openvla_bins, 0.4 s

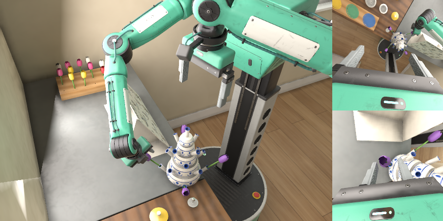R -79 178 1173, 30 28 91, 70 -71 -1, 48. L 84 -52 701, -3 73 69, -68 -52 52, 110. Base. Camera 1862, 2 -73 -69

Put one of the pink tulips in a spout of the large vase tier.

81 102 115 130 129 140 103 128 128 128 128 128 128 255 128 128 128
